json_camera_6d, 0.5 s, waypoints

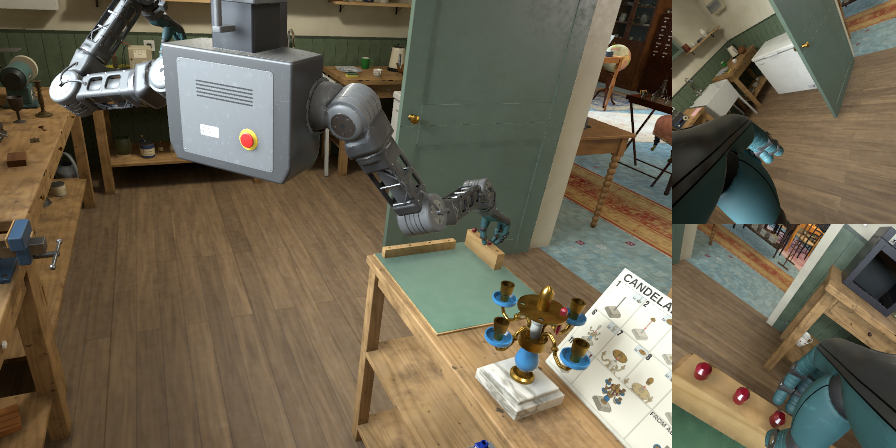R 512 55 1659, -7 89 46, 94 -9 32, 25, tips 15 27 124, 23 67 126, 6 67 125, -10 40 66. L -515 -535 1599, -6 89 46, -43 39 -81, 96, tips 15 12 123, 21 -106 124, 4 -106 125, -13 -107 122. Base. Camera 861, 6 -89 -46
{"right": {"position": [0.512, 0.055, 1.659], "rotation": [-0.325, -0.454, 0.830, 0.943, -0.093, 0.319], "gripper": 0.025, "thumb": [0.015, 0.027, 0.124], "index": [0.023, 0.067, 0.126], "middle": [0.006, 0.067, 0.125], "ring": [-0.010, 0.040, 0.066]}, "left": {"position": [-0.515, -0.535, 1.599], "rotation": [0.900, 0.249, -0.357, -0.431, 0.390, -0.814], "gripper": 0.096, "thumb": [0.015, 0.012, 0.123], "index": [0.021, -0.106, 0.124], "middle": [0.004, -0.106, 0.125], "ring": [-0.013, -0.107, 0.122]}, "base": [0.000, 0.000, 0.000]}

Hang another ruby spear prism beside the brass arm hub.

{"right": {"position": [0.512, 0.055, 1.659], "rotation": [-0.334, -0.453, 0.827, 0.940, -0.098, 0.326], "gripper": 0.012, "thumb": [0.015, 0.033, 0.124], "index": [0.023, 0.057, 0.125], "middle": [0.006, 0.059, 0.125], "ring": [-0.010, 0.040, 0.065]}, "left": {"position": [-0.515, -0.536, 1.599], "rotation": [0.900, 0.249, -0.357, -0.430, 0.390, -0.814], "gripper": 0.096, "thumb": [0.015, 0.012, 0.123], "index": [0.021, -0.106, 0.124], "middle": [0.004, -0.106, 0.125], "ring": [-0.013, -0.107, 0.122]}, "base": [0.000, 0.000, 0.000]}
